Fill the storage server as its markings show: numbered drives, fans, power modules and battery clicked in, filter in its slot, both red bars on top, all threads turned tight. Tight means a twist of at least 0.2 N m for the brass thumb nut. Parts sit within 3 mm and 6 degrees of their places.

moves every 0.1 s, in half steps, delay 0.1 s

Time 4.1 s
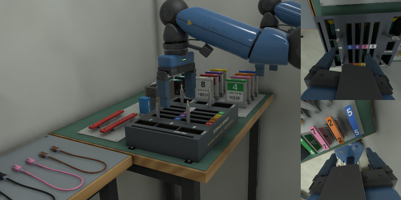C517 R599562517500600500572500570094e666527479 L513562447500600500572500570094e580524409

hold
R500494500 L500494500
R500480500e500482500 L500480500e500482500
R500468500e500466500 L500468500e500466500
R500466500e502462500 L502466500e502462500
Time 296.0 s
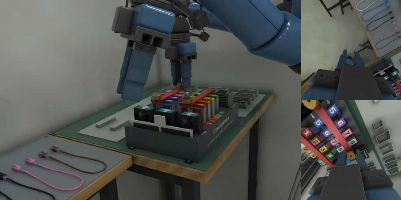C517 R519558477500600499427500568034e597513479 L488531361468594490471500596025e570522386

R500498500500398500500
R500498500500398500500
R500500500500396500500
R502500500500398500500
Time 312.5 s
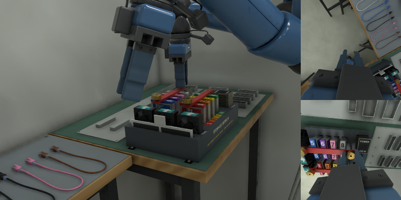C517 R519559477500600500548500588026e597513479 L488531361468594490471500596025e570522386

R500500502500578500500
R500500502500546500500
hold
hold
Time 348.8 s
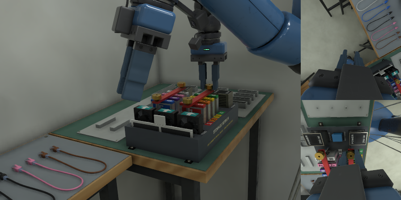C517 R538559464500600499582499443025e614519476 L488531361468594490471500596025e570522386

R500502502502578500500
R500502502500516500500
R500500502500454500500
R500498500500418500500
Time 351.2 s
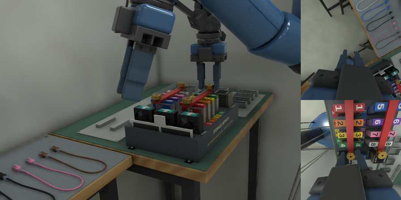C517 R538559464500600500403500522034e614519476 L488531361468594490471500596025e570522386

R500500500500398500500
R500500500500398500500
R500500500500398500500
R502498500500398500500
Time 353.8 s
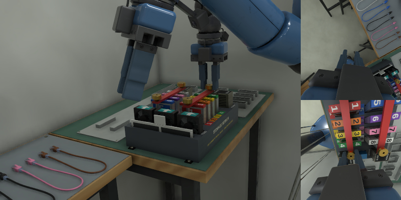C517 R538559465500600500424500565024e615519476 L488531361467594490471500596025e570522386

R498500498500604500500
R498500500500604500500
R496500500500604500500
R496500500500606500500
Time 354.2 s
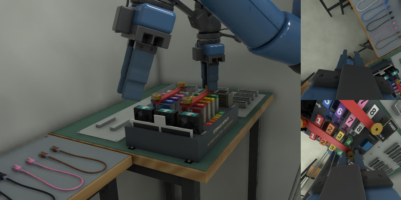C517 R538559464500600500492500600024e615519476 L488531361467594490471500596025e570522386

R496500500502604500500
R496500500502604500500
R496500500502602500500
R498500500500596500500
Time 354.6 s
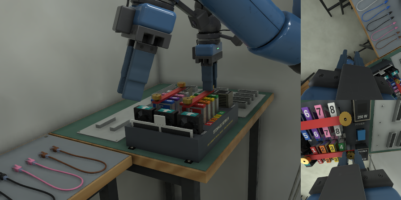C517 R538559464501600500565500576024e614519476 L488531361467594490471500596025e570522386

R498500502500580502500
R498498500500548500500
R500498500500518500500
hold
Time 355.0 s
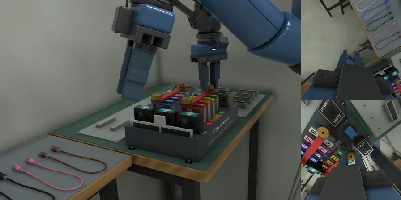C517 R538559465501600500592500538025e614519476 L488531361468594490471501596025e570522386

hold
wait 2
R498498498
hold
hold
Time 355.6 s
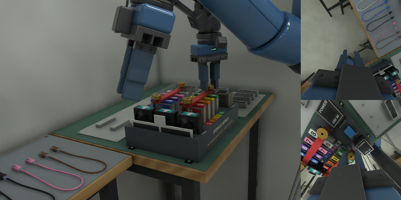C517 R538559465500600500593500538025e614519476 L488531361467594490471501596025e570522386

hold
R500498498500530500500
R500498498500560500500
R498498498500578500500
R498498498500586500500
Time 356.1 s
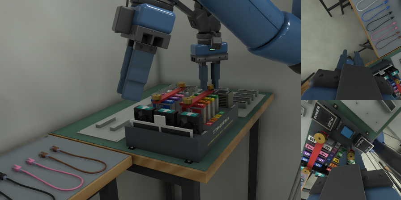C517 R538559464500600500600500509024e614519476 L488531361467594490471500596025e570522386

R498498500500584500500
R498498500500572500500
R498498500502544500500
hold
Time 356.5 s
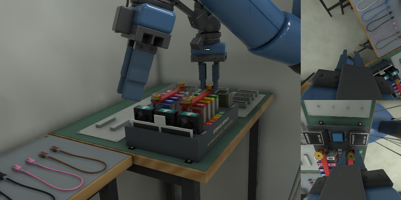C517 R538559464501600500590499457025e614519476 L488531361467594490471500596025e570522386

R500498500500504502500
hold
hold
R500498500500530500500
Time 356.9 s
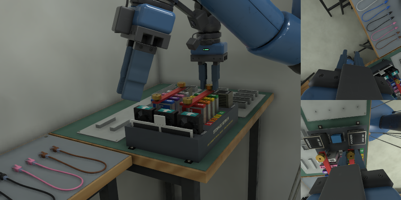C517 R538559464500600500589500454025e615519476 L488531361468594490471500596025e570522386

R500498500500560500500
R500498500500570500500
R500498500500564500500
R500498500500540500500
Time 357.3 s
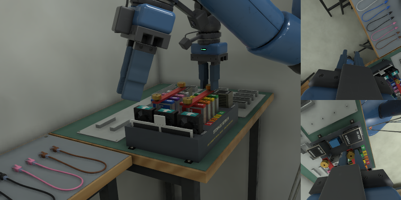C517 R538559464500600500563500422024e614519476 L488531361468594490471500596025e570522386

hold
hold
hold
R502500500500502500510
R502500500500502500509
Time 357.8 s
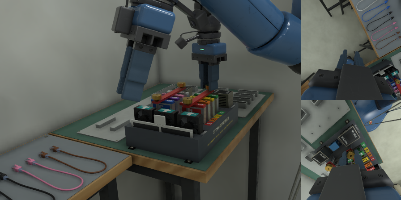C517 R538559464500600500554500416024e614519476 L488531361468594490471500596025e570522386

hold
hold
R500498500
hold
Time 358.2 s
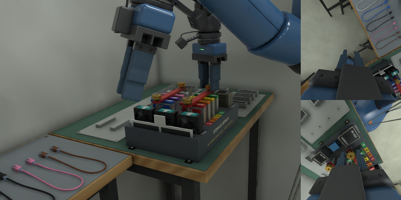C517 R538559464500600500553500415033e615519476 L488531361467594490471500596025e570522386

R500492500
R500480500
R504466512502492506500
R512456534504474514500
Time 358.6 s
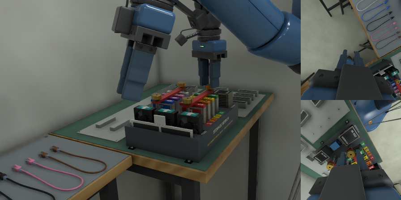C517 R538554465498600500555501417033e615519476 L488531361468594490471500596025e570522386

R522456560508454518537
R528458584514438518500
R534462596518428512500
R534466600522424506500
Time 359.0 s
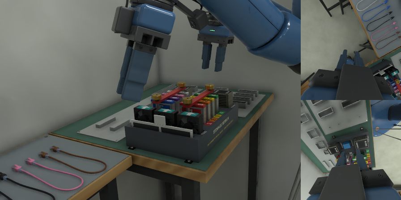C517 R544545482485599505584516449034e625521479 L488531361467594490471500596025e570522386

R534470602526422502500
R534472602528422498500
R534474602526424496500
R534474602526426492500
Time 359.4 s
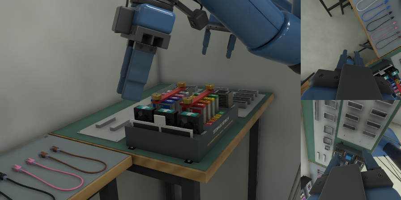C517 R551539504479597512598520508070e631522481 L488531361468594490471500596025e570522386

R534474604526424492500
R534472604526424490500
R532474598526428490500
R528478586524438494500
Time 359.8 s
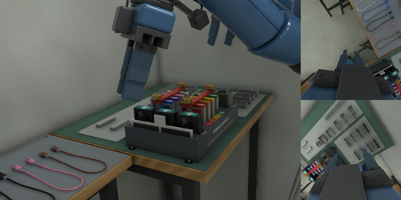C517 R559533526476595518578508562070e630522483 L488531361467594490471500596025e570522386

R522484566518454496500
R512496538512472496500
R504502516506488498500
R502502504
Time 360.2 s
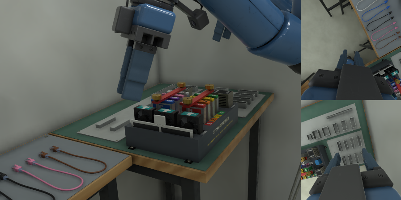C517 R562531536473594521561500579070e630522485 L488531361467594490471500596025e570522386

hold
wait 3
R500500500
R500502500
hold
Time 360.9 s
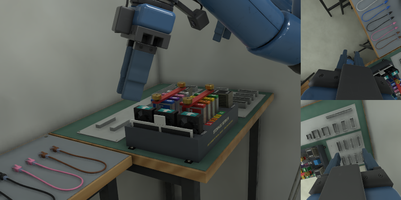C517 R562531536473594521561500579070e630522484 L488531361468594490471500596025e570522386

R500500500
hold
hold
hold
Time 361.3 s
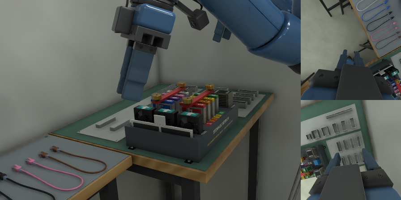C517 R562532536473594521561500579070e630522484 L488531361468594490471500596025e570522386

hold
hold
hold
hold
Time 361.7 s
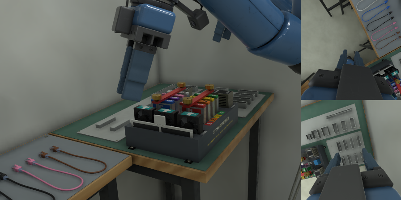C517 R562532536473594521561500579070e630522484 L488531361468594490471500596025e570522386

done
